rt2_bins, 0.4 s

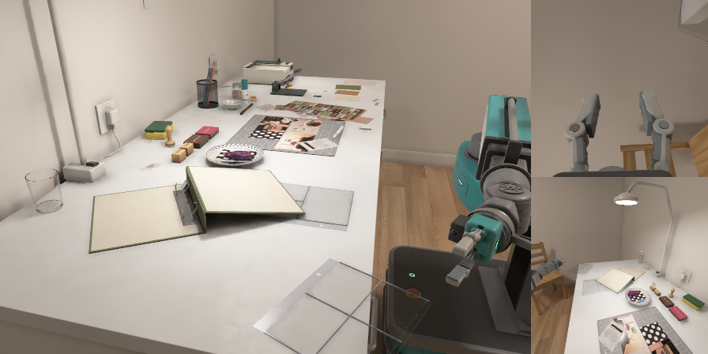R 256 715 856, 49 87 -2, -1 -2 -100, 34. Camera 381 1228 1200, 24 -87 -42, -96 -26 0

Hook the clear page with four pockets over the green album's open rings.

0 128 128 96 128 128 128 131
